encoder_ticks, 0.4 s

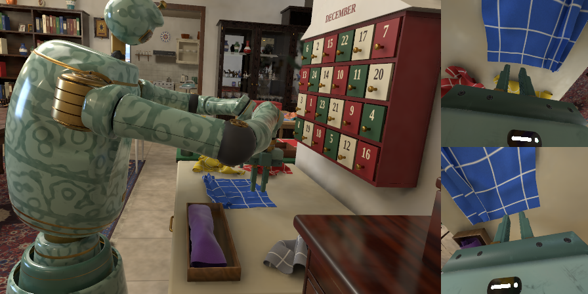R joints 95 14 -79 84 121 -121 19, 569 -38 807, -5 -1 -100, 100 1 -5, 20. L joints 94 43 -79 104 122 -118 9, 546 202 811, -4 1 -100, -100 1 4, 20. Torso joints 178. Base. Camera 342 -908 1118, 12 97 -21, 99 -11 6
3126,2210,1147,3000,3421,674,2259,20,3120,2536,1150,3227,3442,708,2148,20,178,0,0,2048

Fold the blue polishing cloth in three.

3115,2197,1158,2972,3381,689,2229,32,3108,2522,1163,3193,3414,720,2117,32,178,0,0,2048
